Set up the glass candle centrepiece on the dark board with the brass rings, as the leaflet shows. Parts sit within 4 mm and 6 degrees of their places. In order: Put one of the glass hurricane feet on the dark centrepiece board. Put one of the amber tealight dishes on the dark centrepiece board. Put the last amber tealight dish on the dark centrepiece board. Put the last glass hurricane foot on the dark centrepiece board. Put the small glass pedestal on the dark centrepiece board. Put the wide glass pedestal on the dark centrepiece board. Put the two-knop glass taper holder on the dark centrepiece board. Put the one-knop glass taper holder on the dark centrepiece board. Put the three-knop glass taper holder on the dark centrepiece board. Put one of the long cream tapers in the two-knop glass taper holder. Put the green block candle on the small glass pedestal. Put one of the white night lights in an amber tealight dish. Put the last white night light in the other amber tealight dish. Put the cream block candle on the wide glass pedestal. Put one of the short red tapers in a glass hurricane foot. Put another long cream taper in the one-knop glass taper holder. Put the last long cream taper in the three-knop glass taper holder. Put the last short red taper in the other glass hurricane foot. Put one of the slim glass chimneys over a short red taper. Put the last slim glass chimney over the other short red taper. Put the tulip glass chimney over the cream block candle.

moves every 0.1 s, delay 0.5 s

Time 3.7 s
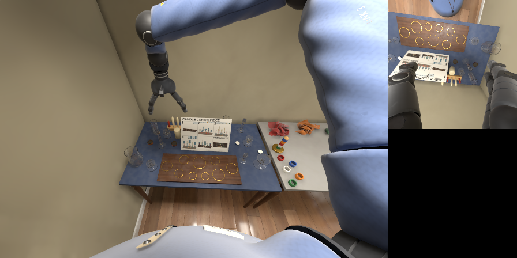C547 R461609387500600501400500499152t500408677i515590678m485590678e562493361

B539537492
B533533494
B526526495
B518517497
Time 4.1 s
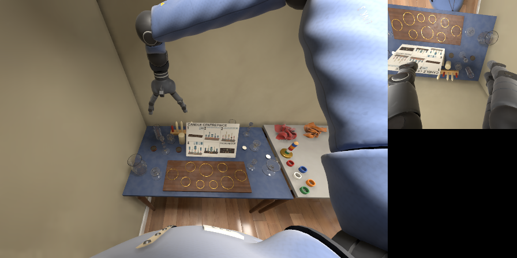C548 R462609386500600500400500499152t500408677i515590678m485590678e565493358

B509508498
hold
hold
hold
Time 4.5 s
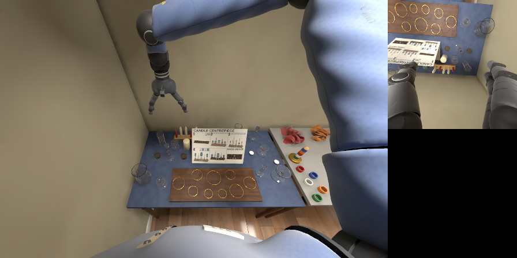C548 R462609385500600500400500499152t500408677i515590678m485590678e566493358

hold
hold
hold
hold
